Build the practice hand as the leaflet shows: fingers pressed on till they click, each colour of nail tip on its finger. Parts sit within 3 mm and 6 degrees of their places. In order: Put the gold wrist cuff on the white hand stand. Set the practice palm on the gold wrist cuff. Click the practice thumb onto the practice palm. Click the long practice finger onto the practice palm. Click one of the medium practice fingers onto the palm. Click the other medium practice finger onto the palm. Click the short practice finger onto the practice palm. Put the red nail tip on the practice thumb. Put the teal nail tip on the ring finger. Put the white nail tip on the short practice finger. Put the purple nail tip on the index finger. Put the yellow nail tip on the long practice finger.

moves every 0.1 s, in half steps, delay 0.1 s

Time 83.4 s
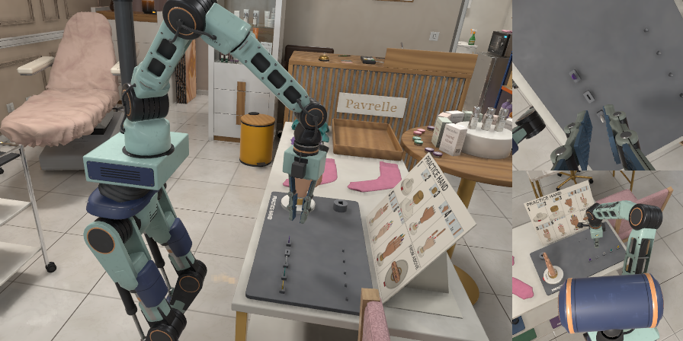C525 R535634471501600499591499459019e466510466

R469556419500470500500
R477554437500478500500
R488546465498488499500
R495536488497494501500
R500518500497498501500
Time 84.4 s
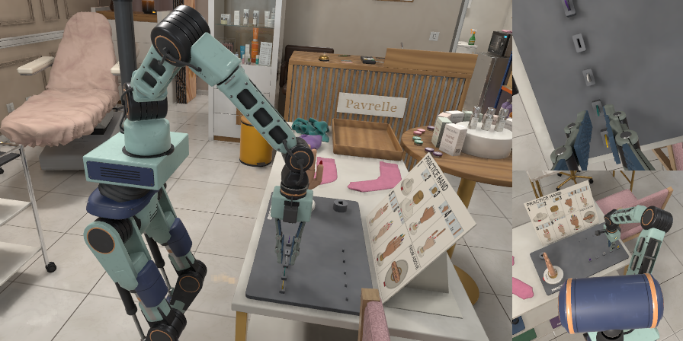C525 R528652451501600499599499484019e464521454

R500526500
R497516501
hold
hold
R502498501500500500481
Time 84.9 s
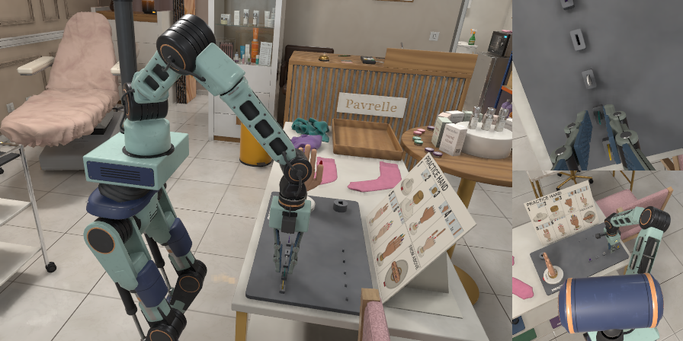C525 R528658451500600499599499484019e467524453

hold
hold
hold
hold
hold
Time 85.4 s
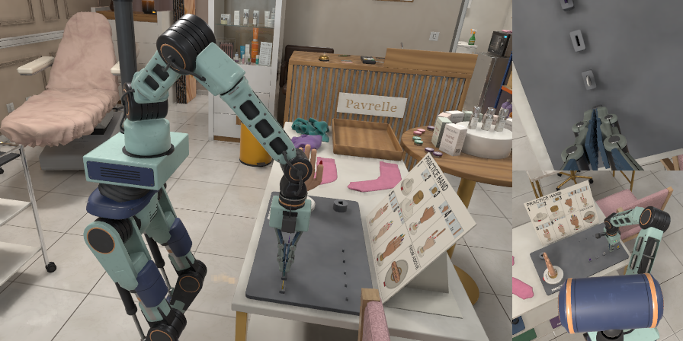C525 R528658452500600499599499484001e467524453

hold
hold
R498484499500502500500e488494497
R500462500500504500500
R505438512500510500500
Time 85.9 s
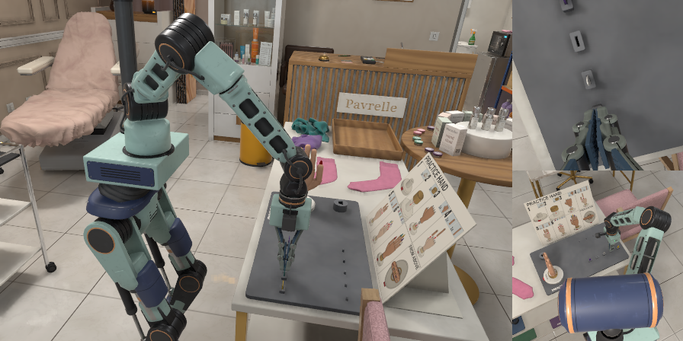C525 R528654451501600499598499482001e465522453

R512424530500520500500
R521424562502530501500
R528434589502538501500
R535442602501546503500
R537444606502550501500
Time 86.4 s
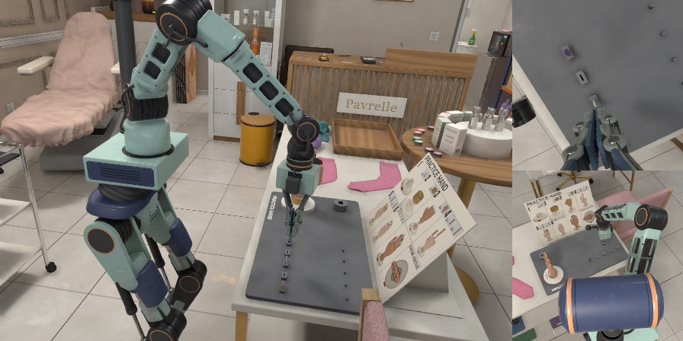C525 R534635469501600499589499454001e466509467

R537446606502554501500e524468561
R535446605502556501500e523474560
R537448606500556500500e522476564
R537446606500558500500
R537444606500560500500
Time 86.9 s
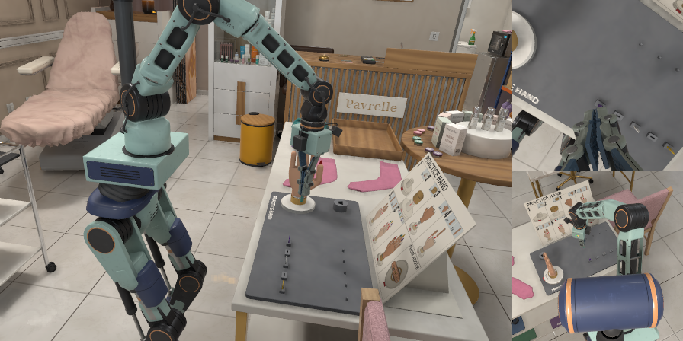C525 R543622496500600499558499419001e471502482

R537446606503558499500
R537446606501554498500
R537446606500552500500
R537446606500550500500
R537448606501546498500e527508549
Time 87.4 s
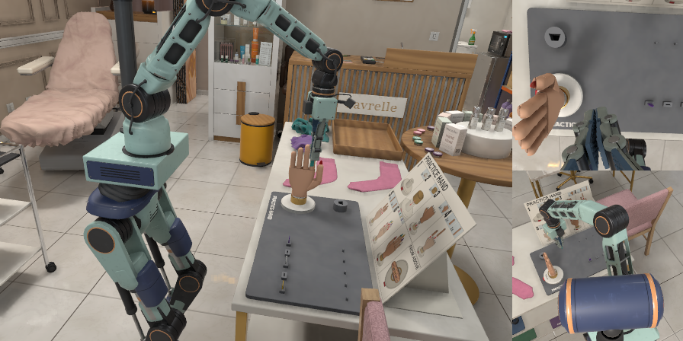C525 R553607524500600499510499400001e476499499

R534452599501536498500
R531464586500528500500
R519494553500518500500
R508522518501510498500
R501522498
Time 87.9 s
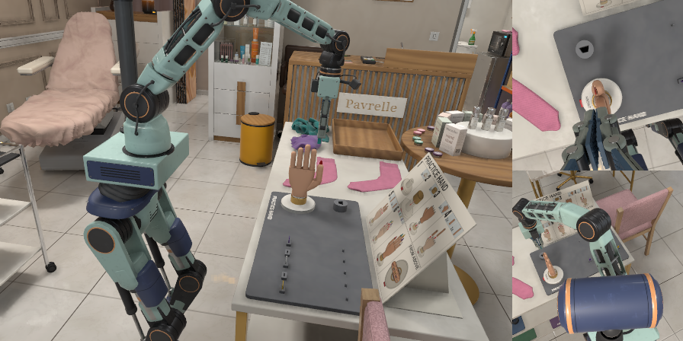C525 R560599546500600499483499402001e484502511

hold
R499500502
hold
hold
R496502500
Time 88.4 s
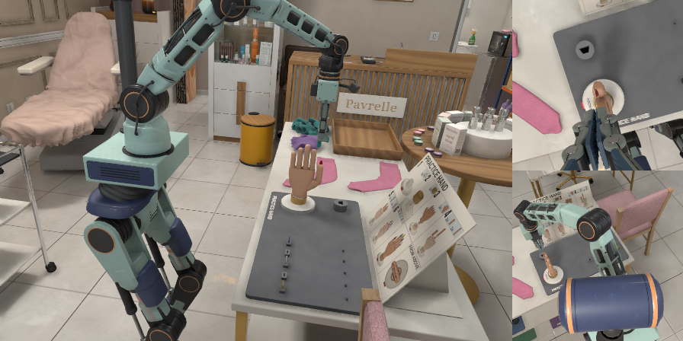C525 R560601545501600499482500402001e484503511

R491502499
R490502501
R489504503
R492506502
R493508500
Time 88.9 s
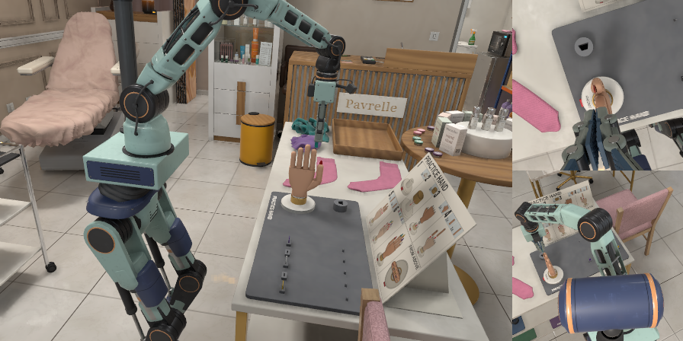C525 R558602546501600499482500402001e482501511

R496510500
R498510499
R500512500
R500512500
R500512500
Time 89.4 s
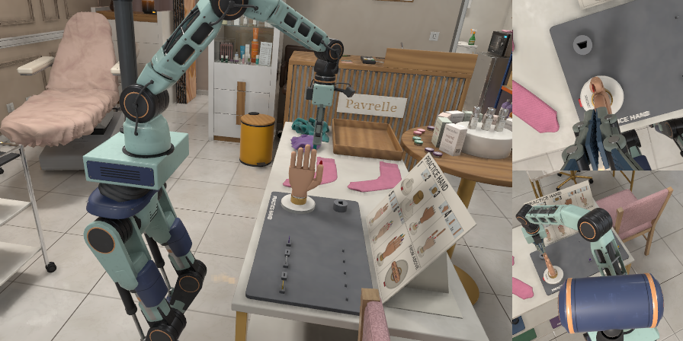C525 R557605546501600499482500402001e483502511

R500510500
R501510503
R501512503
R500512500
R500510500
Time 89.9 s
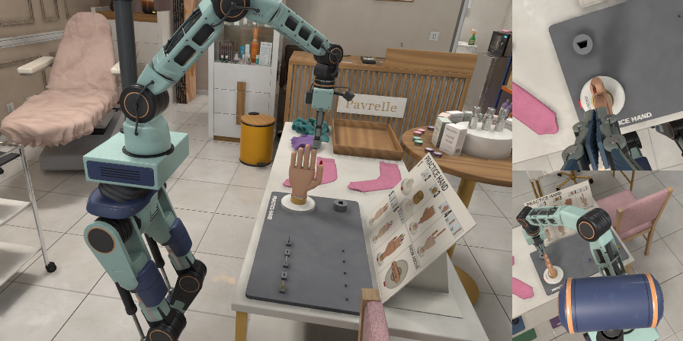C525 R557607546501600499482500402001e484503511

R500500500
hold
hold
hold
hold
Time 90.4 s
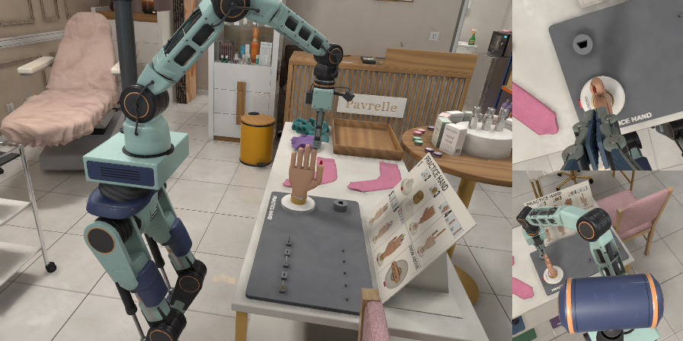C525 R557607546501600499482500402001e484503511

hold
R500500500500502500510
R500500500500502500509
hold
hold
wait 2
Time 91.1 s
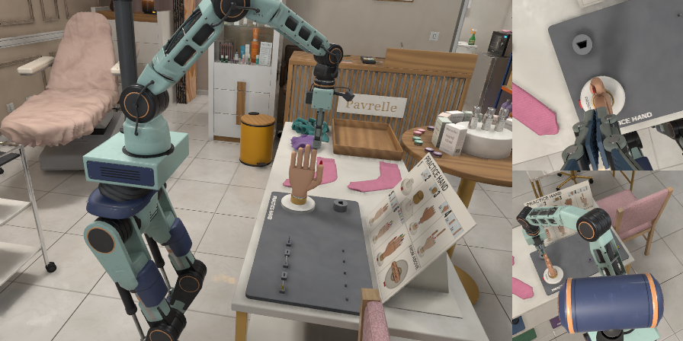C525 R557607546501600499481500402001e484503511

hold
hold
hold
hold
R500482500500498500500
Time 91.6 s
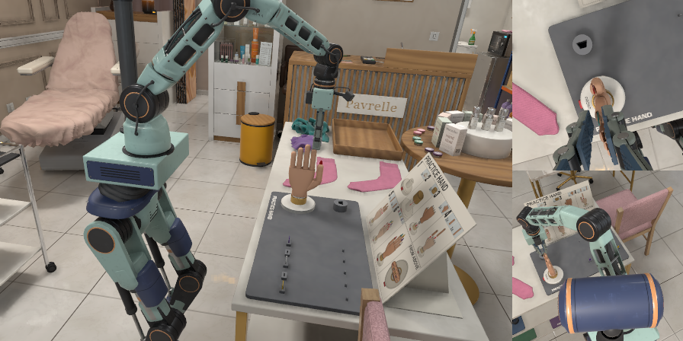C525 R557607546501600499481500402015e484503511

R498464496500496500504
R491454476500488500500
R485462451500476500500
R477498426502466501500
R472536411501460503500
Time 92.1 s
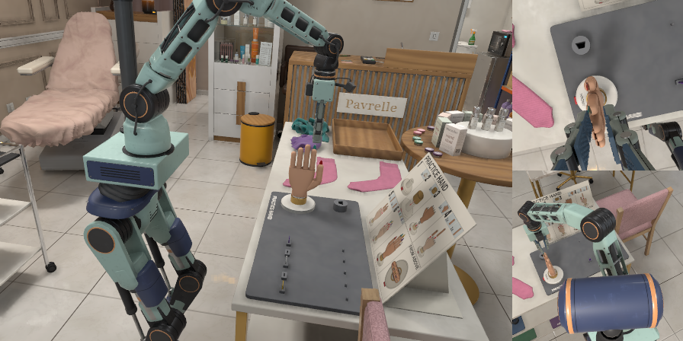C525 R556599541501600499491500400019e479499509

R470556405499454502500
R470556405500448500500
R467554406500444500500e486506441
R467556406500442500500
R469558407500442500500
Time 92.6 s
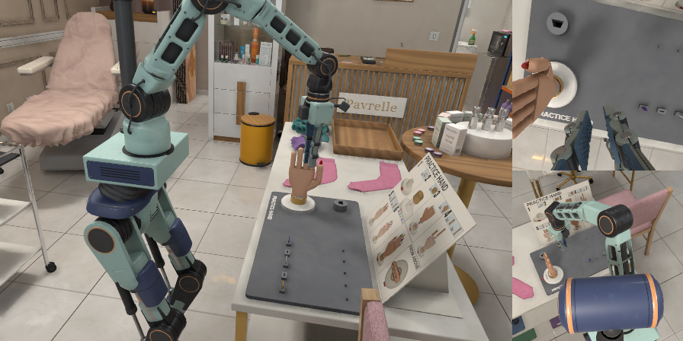C525 R547612516501600500535500406019e474498495

R469556407499442502500
R470556405499440502500
R470556405498442499500
R468556404498444499500
R467554406500448500500e482534433
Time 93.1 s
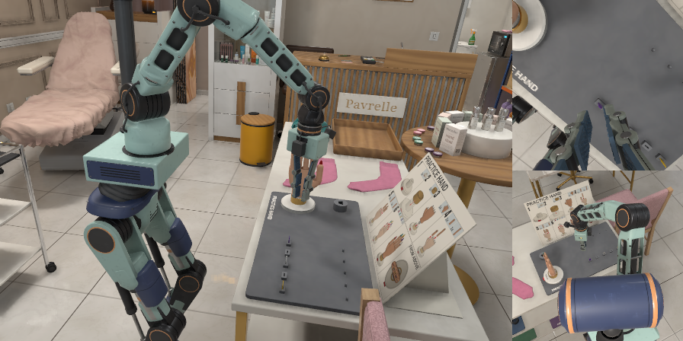C525 R539628490500600500579500439019e471504479

R468556404500452500500e480538432
R471558408498456499500e481538438
R476558423498464499500
R482554445498474499500
R491546469498486499500
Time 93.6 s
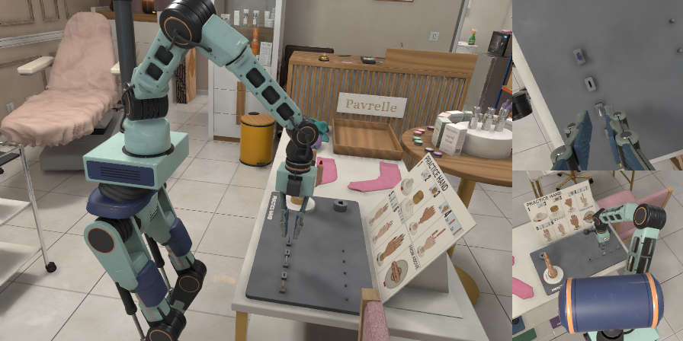C525 R531643466500600500597500477019e466514461

R495534488
R500518500
hold
hold
hold
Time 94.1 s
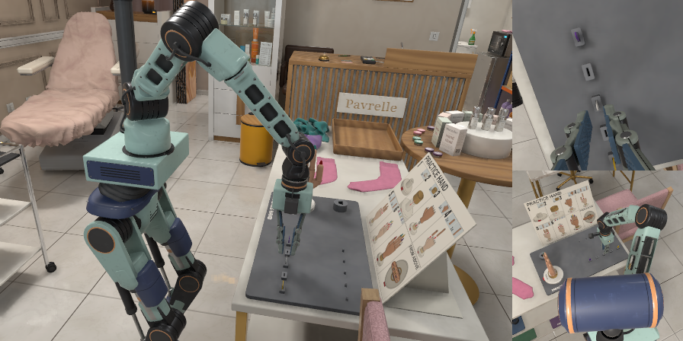C525 R530651462501600499599499483019e468518458

R500514500500498500500
R502530501
R502534501
R500528500
R500516500
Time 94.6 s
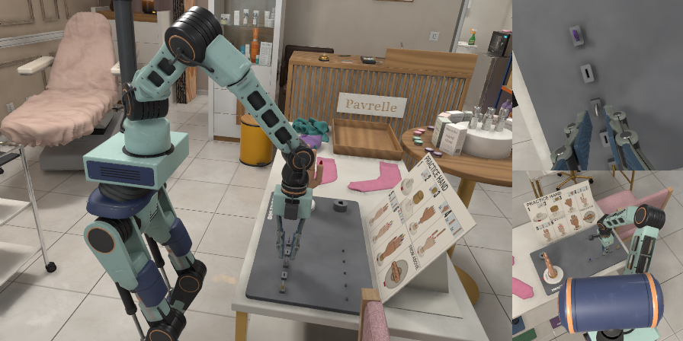C525 R530656462500600499599499484019e470521457

hold
hold
R498498499500500500481
hold
R500500500
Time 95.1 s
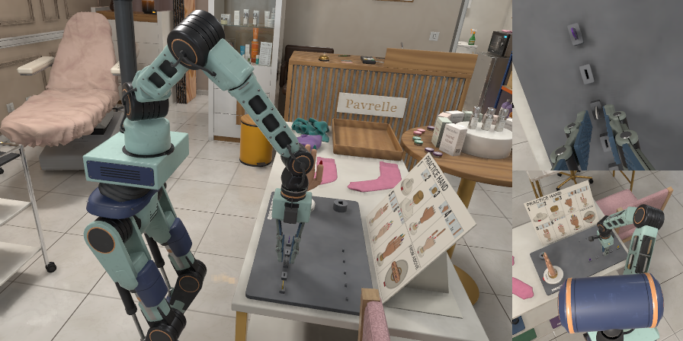C525 R530658462501600499599499484013e471522457

hold
hold
hold
hold
hold
R500484500
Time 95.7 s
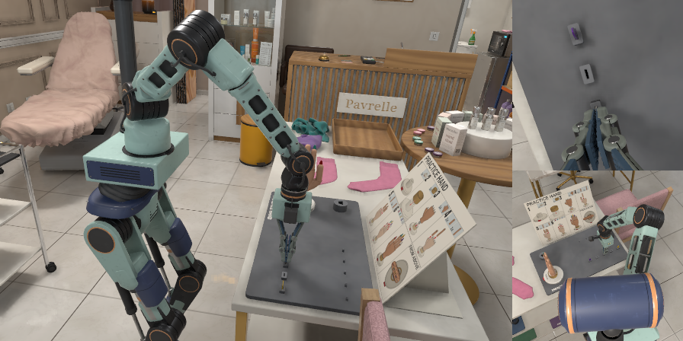C525 R530658462500600499599499484001e471522457

R501466503500504500500
R501446510500510500500
R503432523500518500500
R507426551500530500500
R511428579502538501500
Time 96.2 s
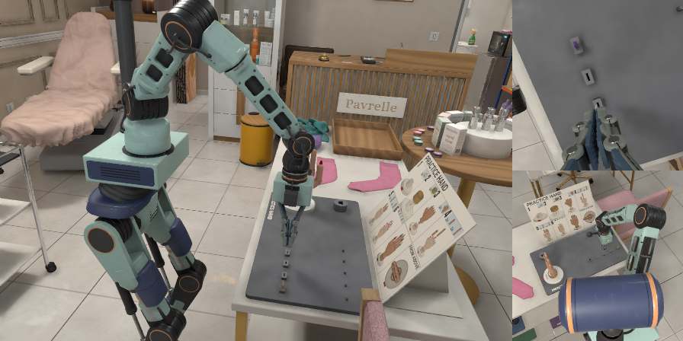C525 R530645465501600499596498474001e467515461

R512438593501544503500e505456559
R513442599501550503500
R514444601502556501500
R515446600502558501500
R515446600502558501500
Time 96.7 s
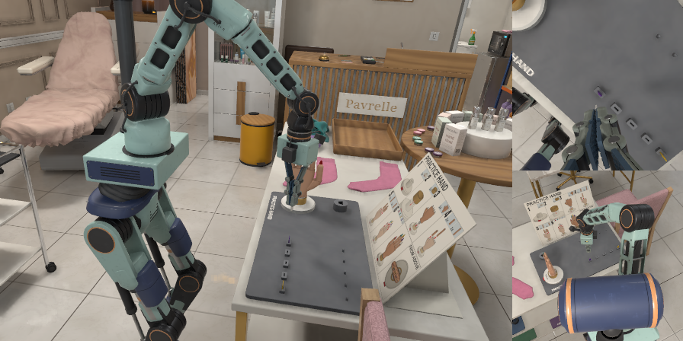C525 R534628491501600499575499433001e468502479

R515444600502560501500
R514444601500560500500
R514446601500558500500
R515444600500556500500
R515444600502554501500e499490544
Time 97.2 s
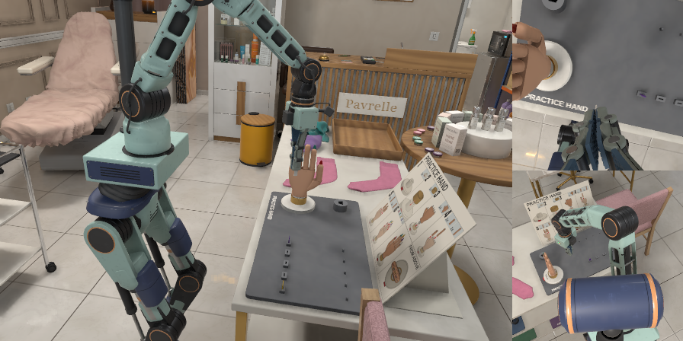C525 R538611522500600499523499403001e468493501

R515446600503550499500e503496539
R514448597501546498500e506496541
R513454592500536500500
R511468579500528500500
R507498546502518501500
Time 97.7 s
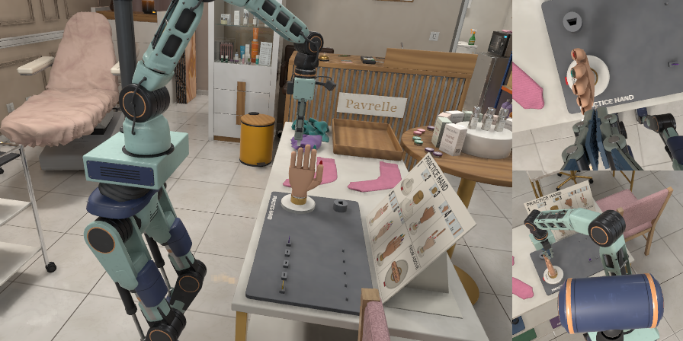C525 R541599545500600499488499401001e469492509

R502520515502508501500
R501518498
R499508497
hold
hold
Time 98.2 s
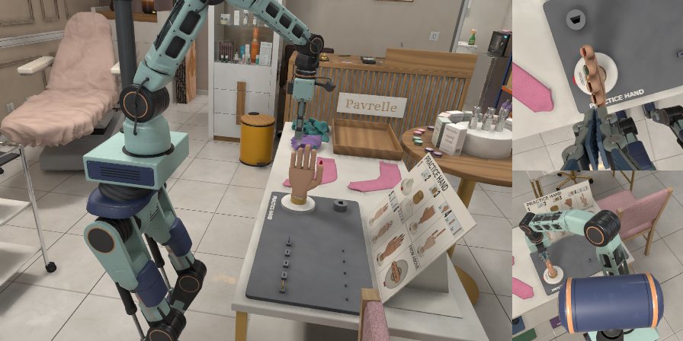C525 R542601549500600500482500402001e472494512

hold
R497502501
R495506501
R493508500
R493508500
R495508501
R495508501
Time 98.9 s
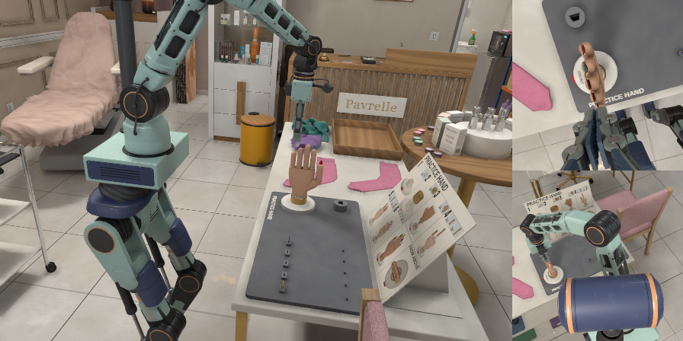C525 R541603549500600500482500402001e471494512

R493508500
R493508500
R495510501
R497510501
R498510499
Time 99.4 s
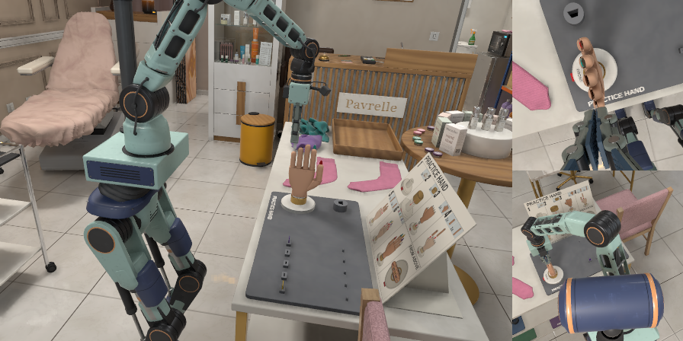C525 R539605549500600500482500402001e471494512

R500510500501500498500
R500510500
R500510500
R500510500
R500512500
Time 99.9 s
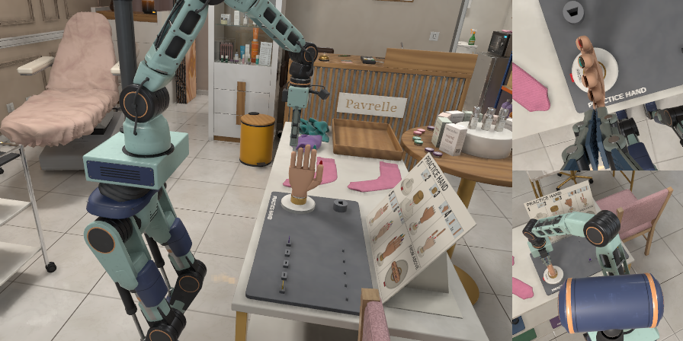C525 R539608549501600500482500402001e472494512

R500510500
R500510500
R499510502
R501510503
R502510501
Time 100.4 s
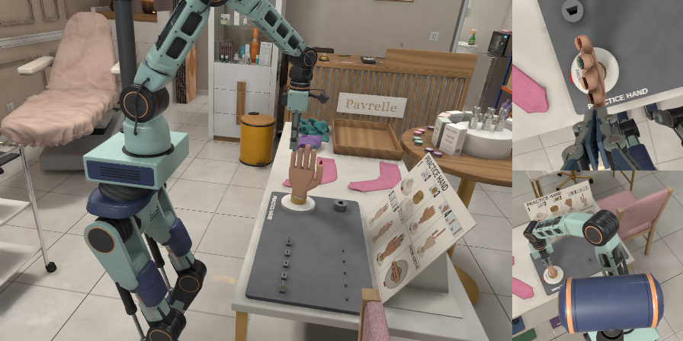C525 R539611549501600500482500402001e474495512

R500510500
R500500500
hold
hold
hold
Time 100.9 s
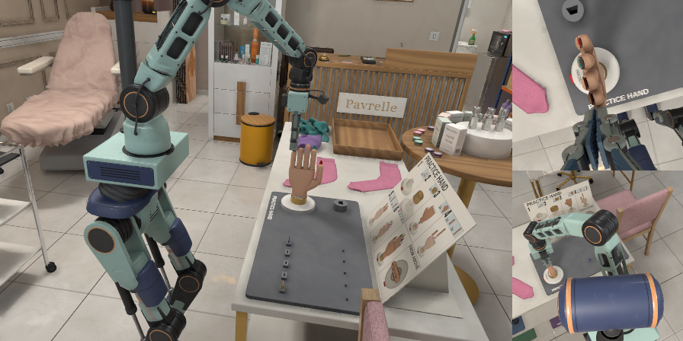C525 R539612550501600500482500402001e474495512

hold
hold
R500500500500500500510
R500500500500502500509
hold
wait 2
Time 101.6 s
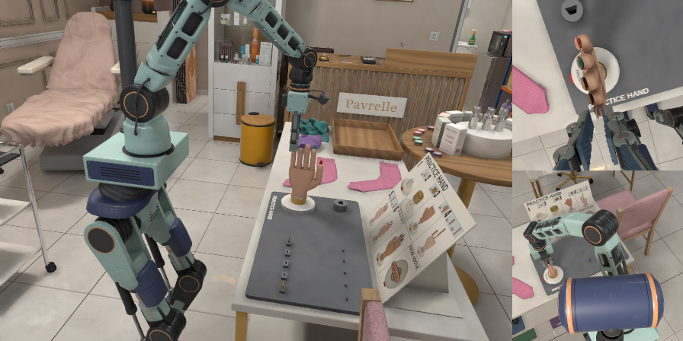C525 R539612550501600500481500402015e474495512

hold
R500480500500498500500
R499462495500494500504
R497460470500480500500
R495474441500464500500
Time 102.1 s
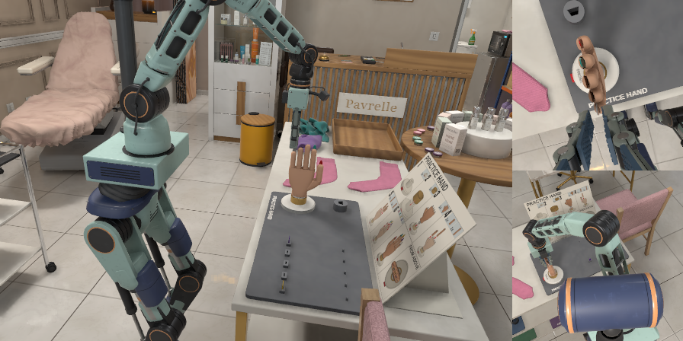C525 R539607549501600500483500401015e471494512

R495510415499450502500
R492546404499440502500
R494564404500434500500
R493562405500430500500
R491558409500430500500e513524435
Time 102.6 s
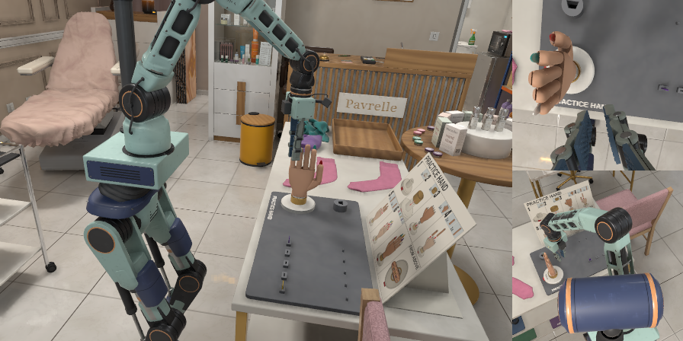C525 R537613527501600500530500405019e469494502

R491560409498430499500e510528432
R492558412498430499500
R491560409498428499500
R493562405498432499500
R493568405500438500500
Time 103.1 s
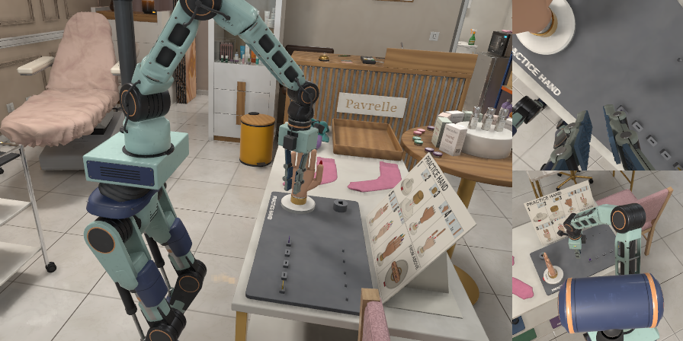C525 R535629503501600500583499444019e471501483

R495576430500448500500
R498578457498460499500
R500564481497478498500
R499542495498490499500
R497520501
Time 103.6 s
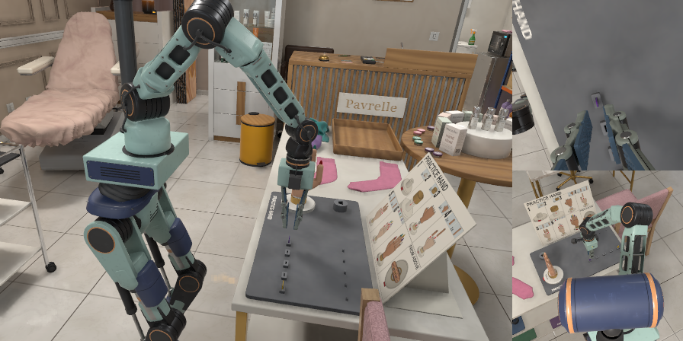C525 R534648487501600500598499483019e476514470

hold
hold
hold
R502514501
R502530501
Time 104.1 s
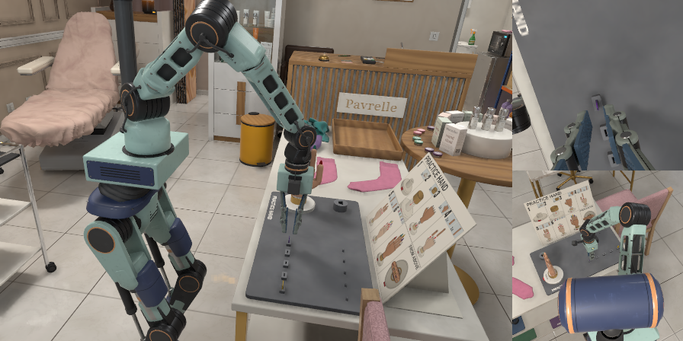C525 R534651487501600499599499484019e478515470

R502534501
R502526501
R500516500
R500506500
hold
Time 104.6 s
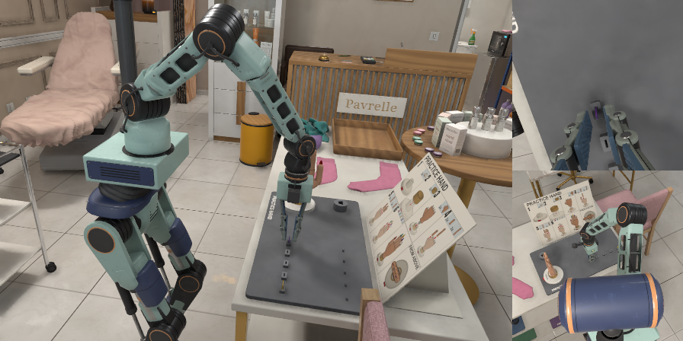C525 R534658487501600499599499484019e482519470

R500498500500500500481
hold
hold
hold
hold
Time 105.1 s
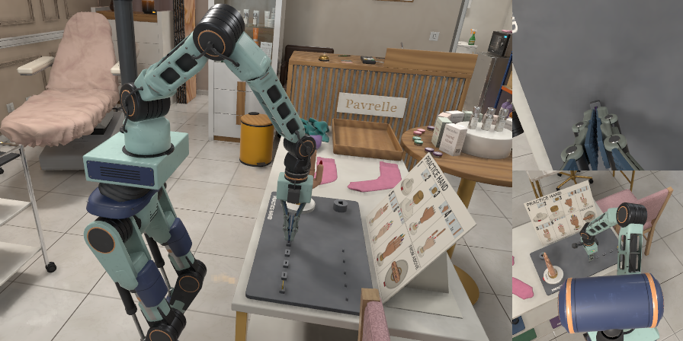C525 R534658487501600499599499484001e482519470

hold
hold
hold
R500486500
R500466500500504500500e480482498
R501444503500512500500e470468503
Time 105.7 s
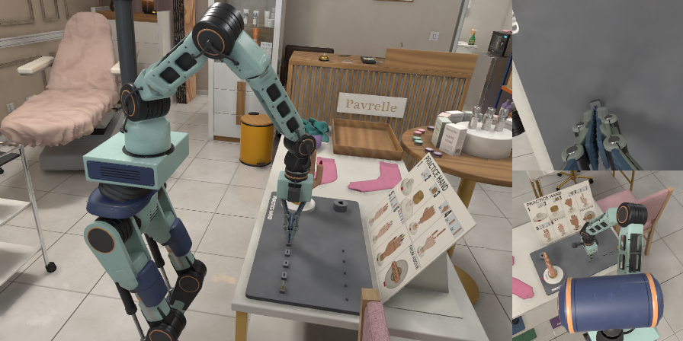C525 R534656487501600499599499484001e481518470

R500428507500522500500e466458515
R502412520500534500500
R507400535500544500500
R512400551501554503500
R515408565501560503500
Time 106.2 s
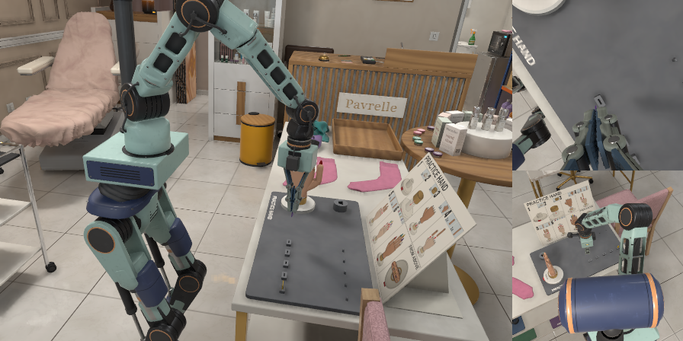C525 R535633492502600499589498455001e471506476

R519422577502564501500
R521428587502566501500
R520438591502566501500
R522444592500566500500
R521444594500566500500e506490548
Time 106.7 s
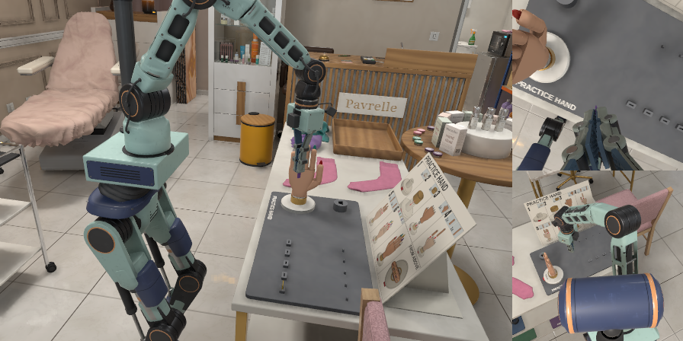C525 R540613514501600499548499412001e468496494

R522442597501564498500
R522442597501560498500
R522444597502554501500
R521456587502542501500
R516470570500532500500
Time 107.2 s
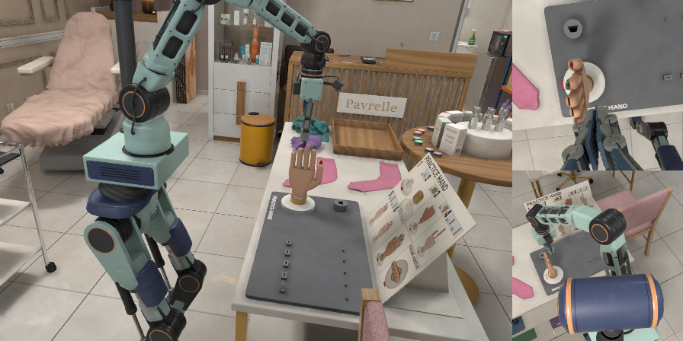C525 R546596542500600499491499400001e472494509

R509496543501520498500
R503518514501510498500
R500518500
hold
hold
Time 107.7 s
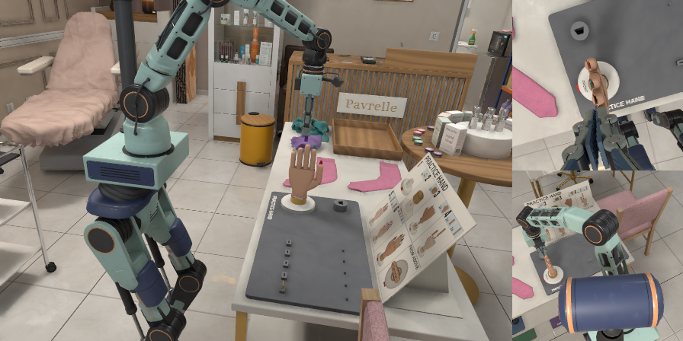C525 R548598548501600500481500402001e474495512

hold
hold
R498504499
R494508499
R493510500
R493508500
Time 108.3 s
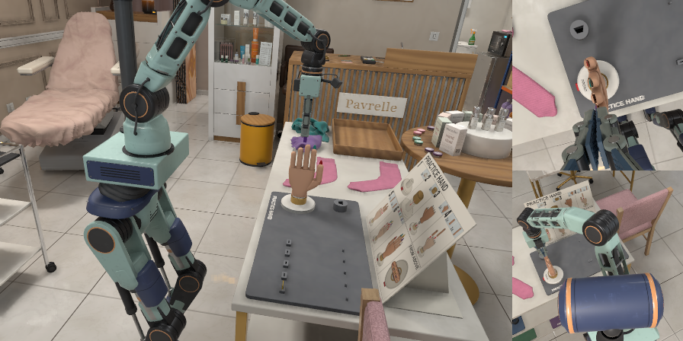C525 R546599548501600500482500402001e473495512

R493508500
R493508500
R493508500
R495508501
R497510501
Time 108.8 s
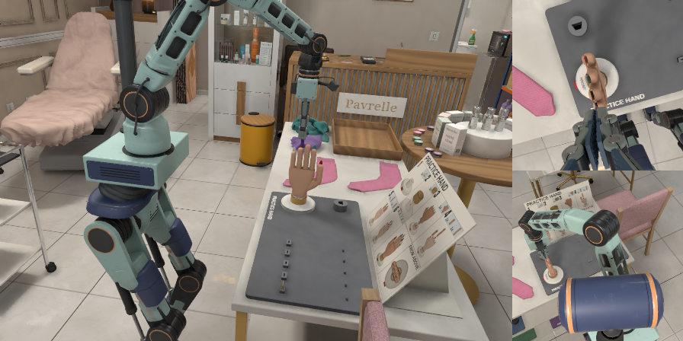C525 R545601548501600500482500402001e473494512

R497512501
R497512501
R500510500
R500510500
R500512500
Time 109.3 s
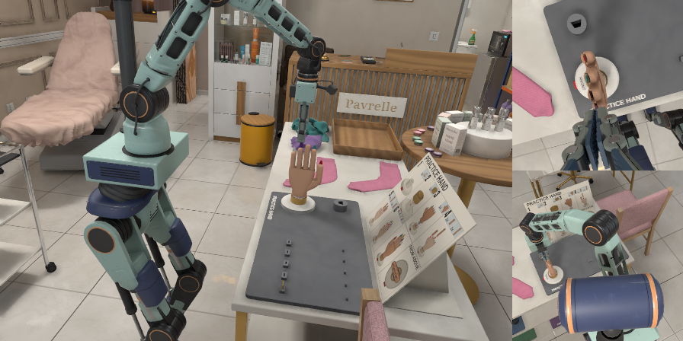C525 R544604548501600500482500402001e474495512

R500512500
R500512500
R500512500
R500512500
R500510500
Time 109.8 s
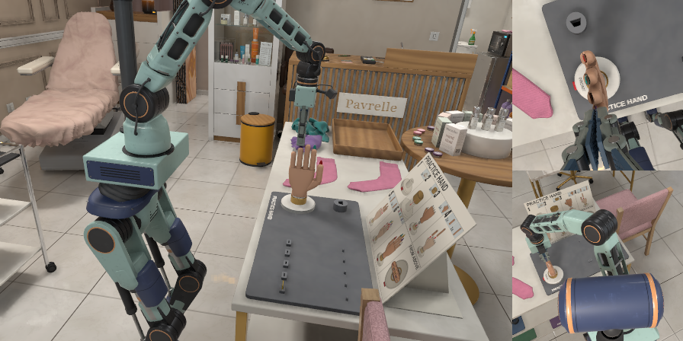C525 R544607548501600500482500402001e475496512

R500510500
R500500500
hold
hold
hold
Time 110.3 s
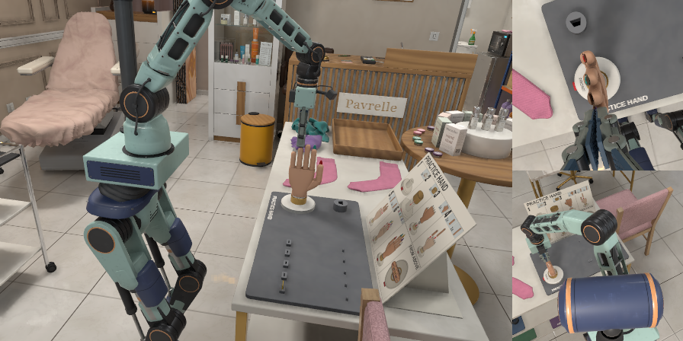C525 R544608548501600500482500402001e475496512

hold
hold
R500500500500500500510
R500500500500500500509
hold
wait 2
